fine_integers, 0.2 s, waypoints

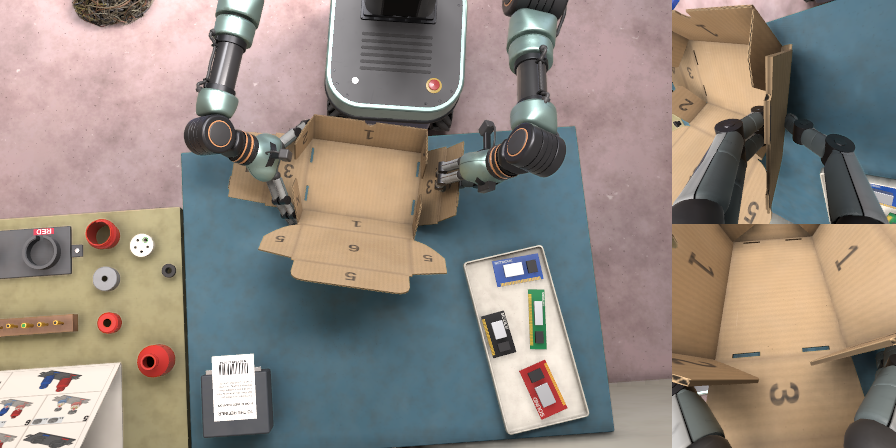R 585 -197 871, 10 74 -67, 99 -12 2, 126, tips 0 -102 125, 12 101 129, -12 102 129. L 598 66 945, 5 -42 -90, 4 91 -42, 0, tips 0 7 144, 12 -6 146, -12 -7 146. Base. Camera 877 -123 2161, -15 -1 -99, -7 100 0
58528,-19721,87052,-18408,-16455,-8367,12610,0,-10207,12545,1152,10100,12940,-1151,10165,12899,59842,6578,94454,487,30106,-6685,0,0,674,14439,1152,-637,14579,-1152,-702,14587,0,0,0

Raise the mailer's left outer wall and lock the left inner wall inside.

58450,-19284,87037,-18203,-16383,-8428,12610,0,-10191,12554,1152,10174,12839,-1151,10187,12890,59850,6498,94295,482,30119,-6716,0,0,-2092,12683,1151,1588,13341,-1151,1777,13116,-2,8,2
